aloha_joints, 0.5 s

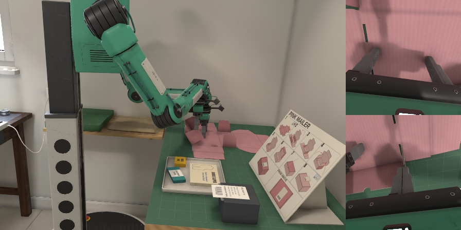R joints 32 -4 -58 80 25 -101 71, 487 99 100, 0 -1 -100, -21 -98 1, 0. L joints 17 13 -17 80 17 -89 -5, 575 242 15, 6 -2 -100, -34 -94 0, 96. Torso joints 795. Base. Camera 134 -1263 577, 16 94 -29, 99 -15 5
[0.291, 0.225, -0.305, 1.399, 0.300, -1.549, -0.089, 0.87, 0.552, -0.062, -1.004, 1.400, 0.431, -1.757, 1.238, 0.00, 0.795, 0.000, 0.000, 0.000]

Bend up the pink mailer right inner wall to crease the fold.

[0.283, 0.225, -0.311, 1.378, 0.297, -1.522, -0.097, 0.88, 0.525, 0.119, -0.900, 1.497, 0.503, -1.693, 1.110, 0.49, 0.794, 0.000, 0.000, 0.000]
